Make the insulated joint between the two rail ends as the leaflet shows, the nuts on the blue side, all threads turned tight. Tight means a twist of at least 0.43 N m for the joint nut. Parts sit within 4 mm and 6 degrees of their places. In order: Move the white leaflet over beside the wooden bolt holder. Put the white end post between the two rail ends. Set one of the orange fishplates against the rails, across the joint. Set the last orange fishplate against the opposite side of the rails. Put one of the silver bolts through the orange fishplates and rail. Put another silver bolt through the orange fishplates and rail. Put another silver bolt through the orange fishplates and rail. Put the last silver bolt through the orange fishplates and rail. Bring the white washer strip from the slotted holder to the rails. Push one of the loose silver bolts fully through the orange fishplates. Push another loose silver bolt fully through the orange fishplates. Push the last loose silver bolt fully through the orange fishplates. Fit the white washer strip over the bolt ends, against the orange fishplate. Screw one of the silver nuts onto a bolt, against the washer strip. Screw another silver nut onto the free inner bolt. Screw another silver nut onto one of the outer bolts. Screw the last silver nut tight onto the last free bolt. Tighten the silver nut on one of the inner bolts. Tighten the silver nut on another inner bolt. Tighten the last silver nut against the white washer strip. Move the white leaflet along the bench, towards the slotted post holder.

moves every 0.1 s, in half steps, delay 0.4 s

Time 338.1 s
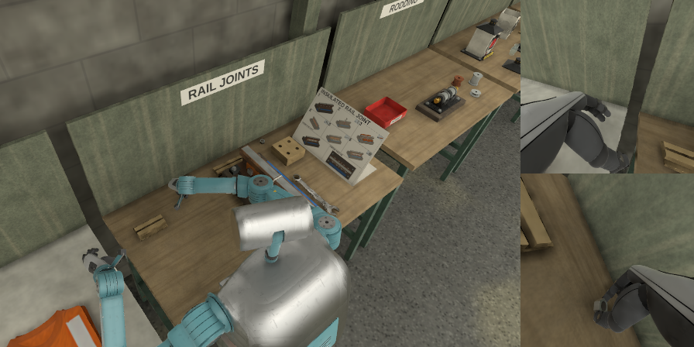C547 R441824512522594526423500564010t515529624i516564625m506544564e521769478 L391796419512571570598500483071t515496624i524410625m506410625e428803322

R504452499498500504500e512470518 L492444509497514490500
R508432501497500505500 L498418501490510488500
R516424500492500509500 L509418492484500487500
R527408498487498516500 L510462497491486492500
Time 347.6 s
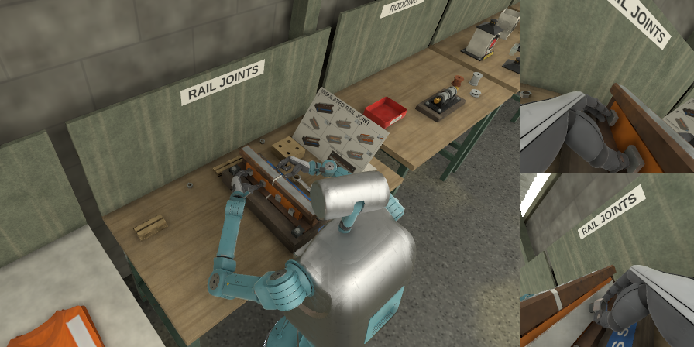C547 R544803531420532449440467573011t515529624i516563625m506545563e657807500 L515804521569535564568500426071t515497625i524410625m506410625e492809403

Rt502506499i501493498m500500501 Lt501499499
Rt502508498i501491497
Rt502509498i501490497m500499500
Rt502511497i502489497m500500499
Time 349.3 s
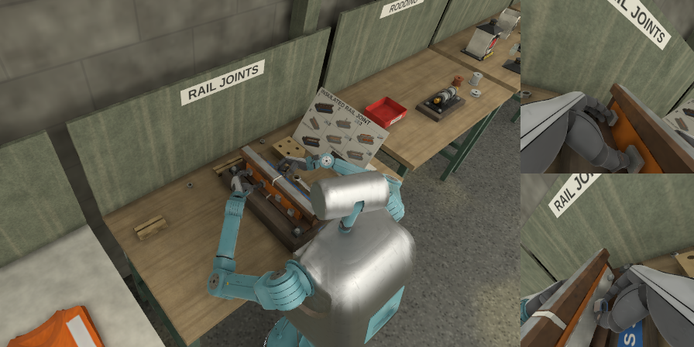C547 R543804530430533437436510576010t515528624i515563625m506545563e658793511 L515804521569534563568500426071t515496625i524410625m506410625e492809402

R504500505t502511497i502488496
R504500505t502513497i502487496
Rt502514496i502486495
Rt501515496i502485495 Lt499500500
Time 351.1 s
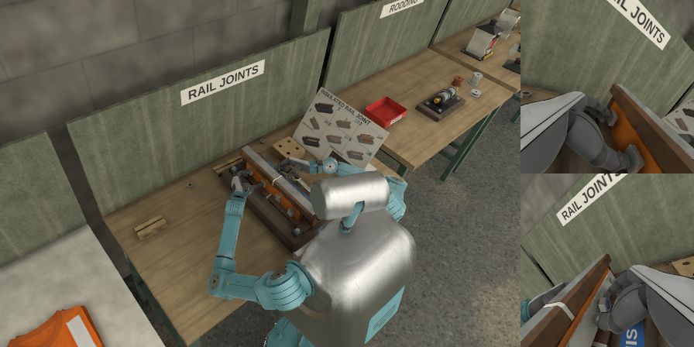C547 R545804528424534445440497580019t515525624i516574626m506545562e663792508 L515804521569534564568500426071t515497624i524410625m506410625e492809403

R527460473
R532502463t505506499i500501500
R519544476t501502500m500500502e524504485
R497554503m500499503
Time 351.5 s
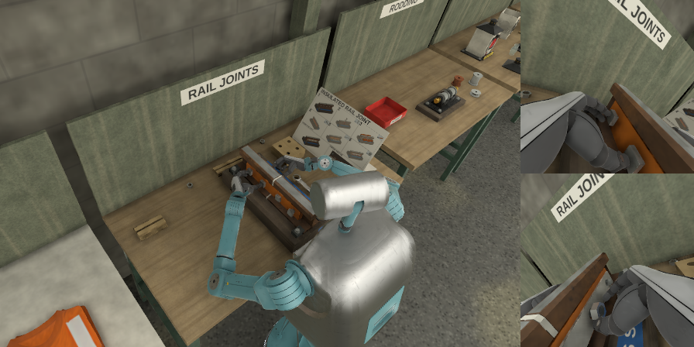C547 R541803532425534443439498579022t510518625i516567625m506544564e657796510 L515804521569535564568500426072t515497624i524410625m506410625e492809403

R475544526i499497500m500500504 Lt500499500
R468498537i499495500
R481456524i500499500m500500502
R503446497m500500502
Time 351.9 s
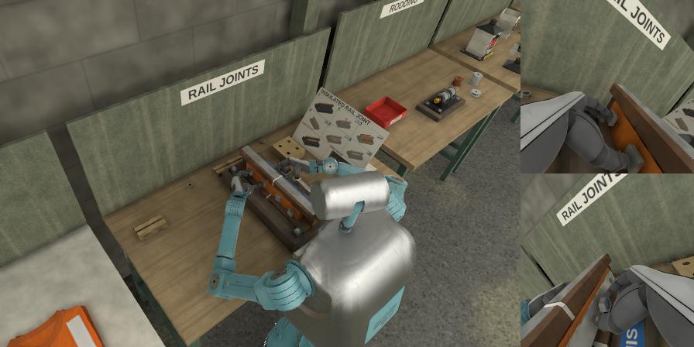C547 R545804528424534445440497580019t516525624i516574626m506544569e663792508 L515804521569534564568500426071t515497624i524410625m506410625e492809403

R525460474
R532504463t504506499
R519544476t501502499
R497552503t500500499
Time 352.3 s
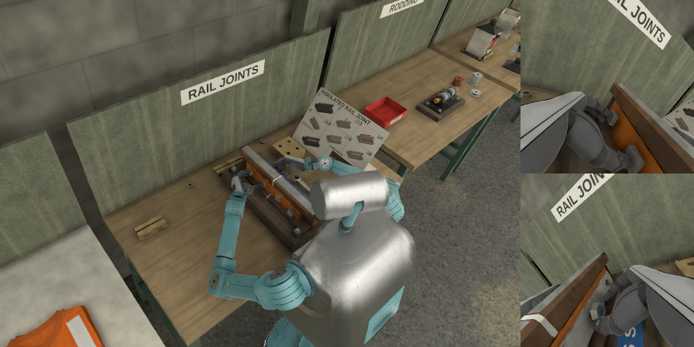C547 R541803532425534444439498580023t511518625i515569625m506543572e657795510 L515804521569535564568500426071t515496624i524410625m506410625e492809403

R475542526t499499500i499497500 Lt500501500
R467498535i499495500
R481458524i500499500
R503446497 Lt501500500
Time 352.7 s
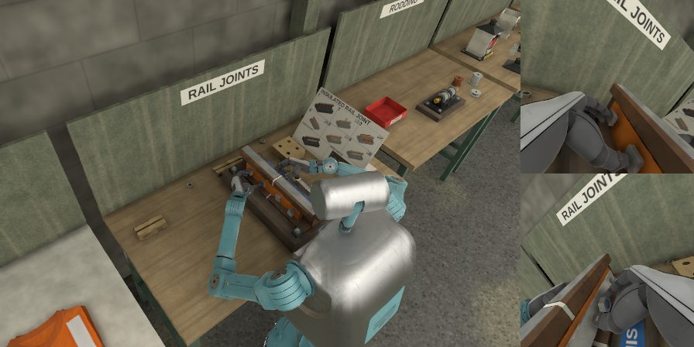C547 R545804528424534445440497580019t516525624i516574626m506544574e663792509 L515804521569534564568500426071t515496624i524410625m506410625e492809403

R527460473t505505500
R532502463t505507500e545476492
R519544476t501502500
R497554503
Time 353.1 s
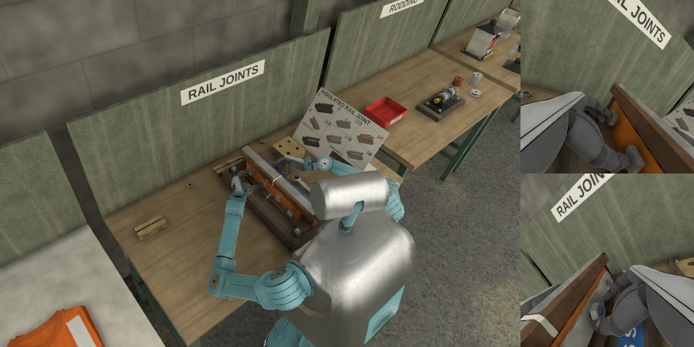C547 R540803532425534443439498579023t511518625i515569626m506544574e657796510 L515804521569535564568500426071t515497624i524410625m506410625e492809403

R473544527t499499500
R468498537i499495499 L501500502
R481456524i500499500
R503446497
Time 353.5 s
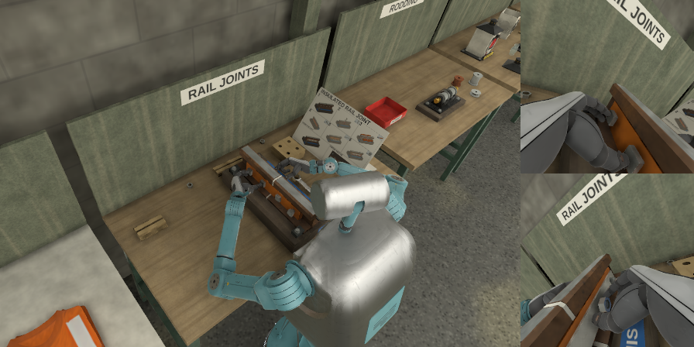C547 R545804528424534445440497580019t516525625i516574626m506544574e663791509 L515804521569534564568500426071t515496624i524410625m506410625e492809403

R527460473
R532490463t504507499
R519500476t501502500
hold
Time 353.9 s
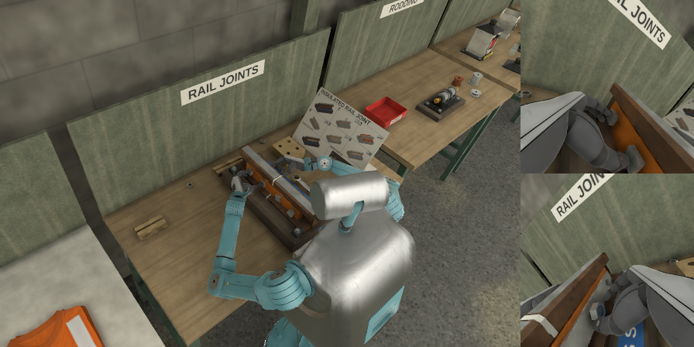C547 R540802532425534444439498580024t510518625i515569625m506544574e657795510 L515804521569535564568500426071t515497624i524410625m506410625e492809403

hold
hold
R500532500
R498558504
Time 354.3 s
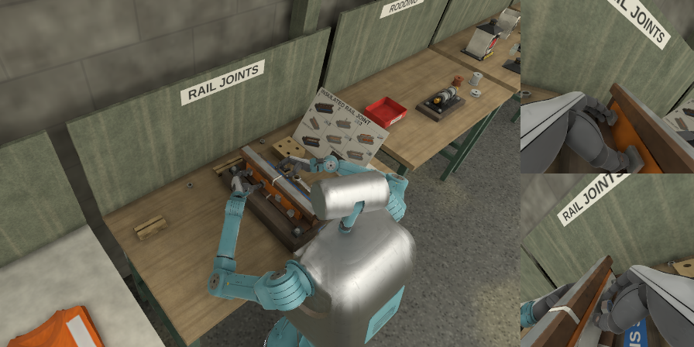C547 R545799527424534444440498580017t515525624i516569625m506544574e664790510 L515804521569534564568500426071t515496624i524410625m506410625e492809403

R482550520i499499500
R467518535i499494499
R473472530
R494446508i500499500e499468521
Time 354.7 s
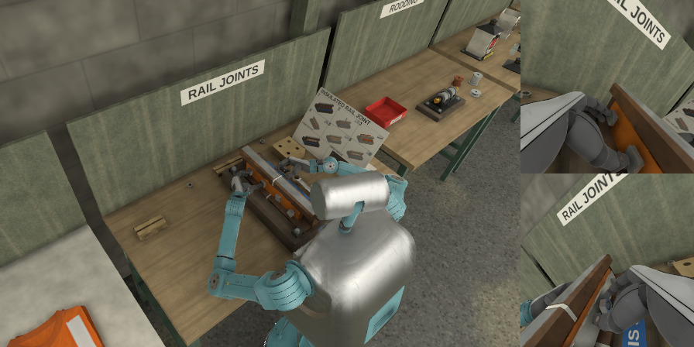C547 R545802528424534444440497580019t515524625i516573626m506544574e663791509 L515804521569534564568500426071t515496624i524410625m506410625e492809403

R519452482
R533482465t506507499
R526530468t502503499 Lt501499500
R508552491
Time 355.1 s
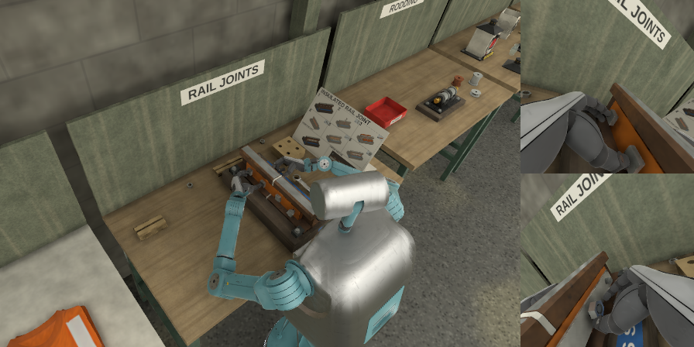C547 R540804532425534443439498579022t511520625i515569625m506544574e657796509 L515804521569534563568500426072t515497624i524410625m506410625e492809403

R483548517
R467520535t499499500
R474472532
R494446508
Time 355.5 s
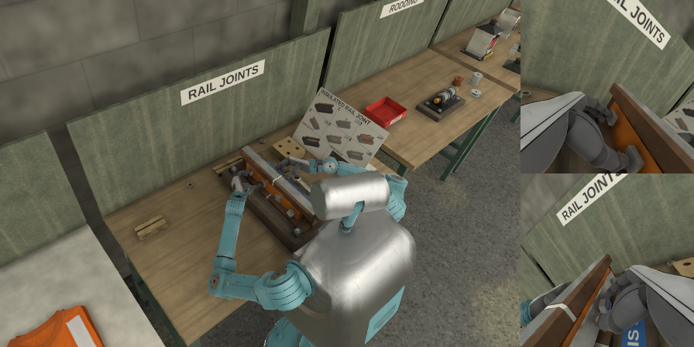C547 R545802528424534445440497580018t516525624i516573626m506544574e663791509 L515804521569534564568500426071t515496624i524410625m506410625e492809403

R519452482t503503500
R533482465t506507500
R524530470t502503500
R505554491
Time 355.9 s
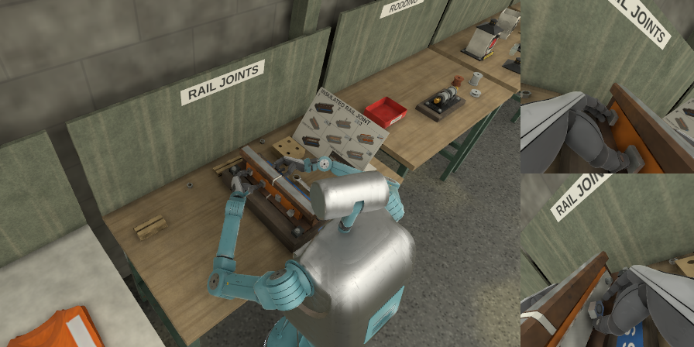C547 R540804532425534443439498579022t511519624i515569626m506544574e657795510 L515804521569534563568500426071t515497624i524410625m506410625e492809403

R483548517
R468518534e456520510
R476472530e470492520
R492448509e497472521 Lt501500501
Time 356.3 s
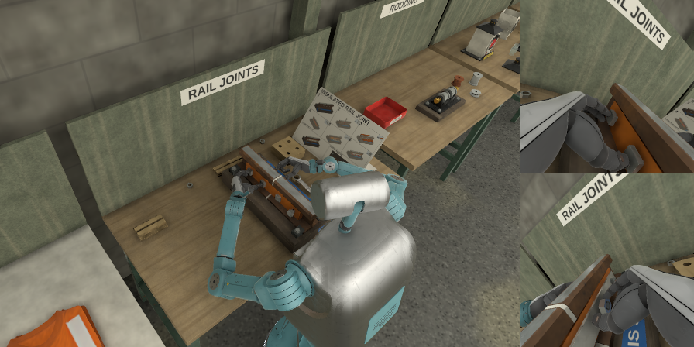C547 R545802528424534445440497580019t516524624i516573626m506544574e663791509 L515804521569534564568500426071t515496624i524410625m506410625e492809403

R517452483
R533482465
R527530470
R508554491
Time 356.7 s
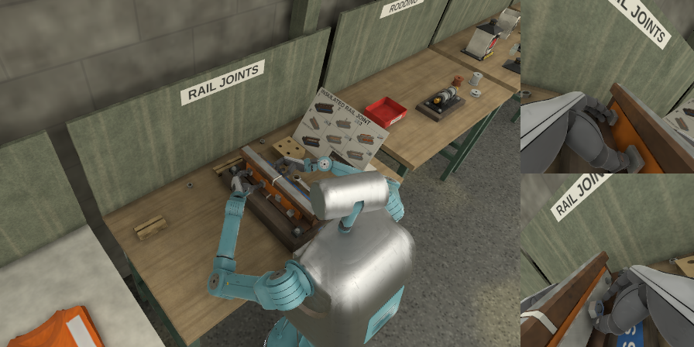C547 R540804532425534443439498579022t511520625i515569626m506544574e657795510 L515804521569535563568500426071t515496624i524410625m506410625e492809403

R481548518
R467520535 Lt501501499
R473470530
R494446508
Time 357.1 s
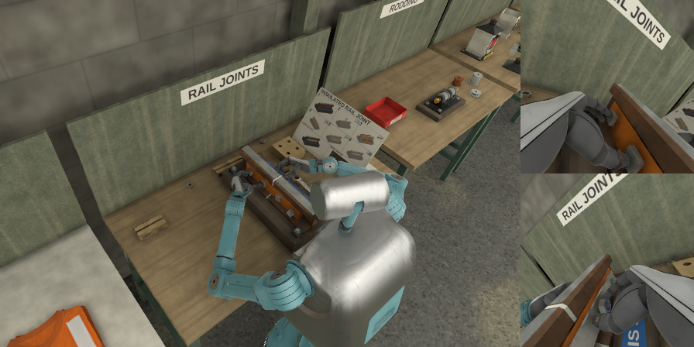C547 R545802528424534445440497580019t515524624i516573626m506544574e664790510 L515804521569534563568500426070t515496625i524410625m506410625e492809403

R519452482
R533482465
R526530468
R506554492
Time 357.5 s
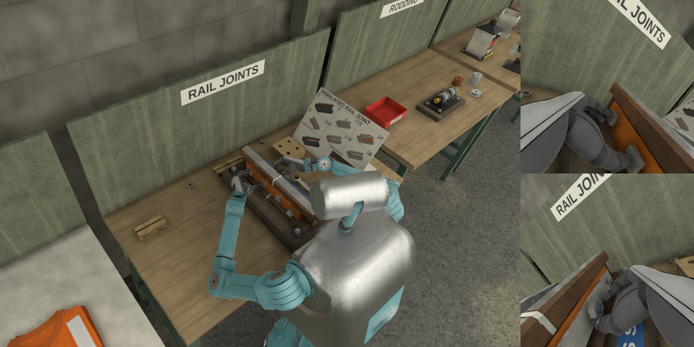C547 R540804532425534443439498579022t510520625i515569626m506544574e657795510 L515804521569535563568500426072t515497624i524410625m506410625e492809403

R481548518 Lt501500500
R468524534
R474502529
hold
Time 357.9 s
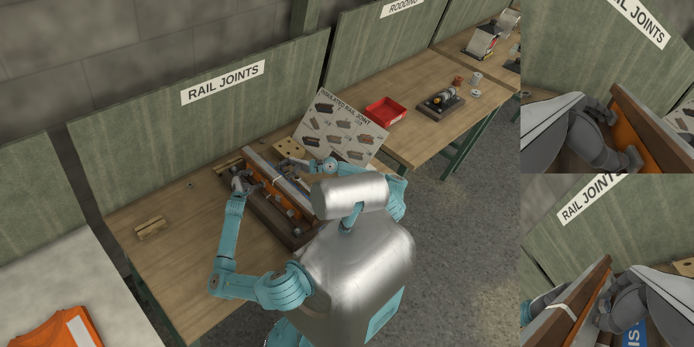C547 R545802527424534445440497580019t515524624i516573626m506544574e663791509 L515804521569534564568500426071t515497624i524410625m506410625e492809403

hold
Rt500501500 Lt501499501
hold
R498494501
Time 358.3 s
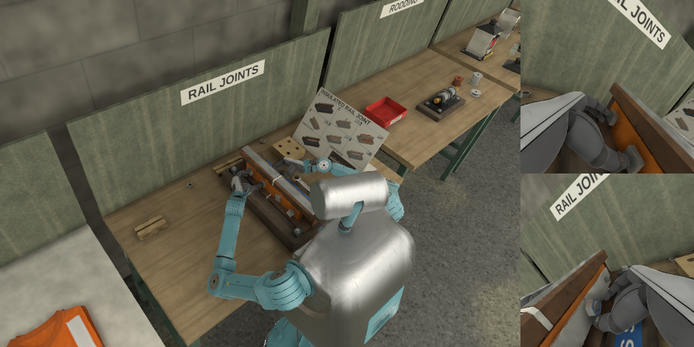C547 R540807532425534444440498580018t515524625i515569626m506544574e657797509 L515804521569535563568500426072t515497624i524410625m506410625e492809403

R500470503e505476512
R503446497
R519452479 Lt501498500
R533484465t506508499
R527530470t502503500
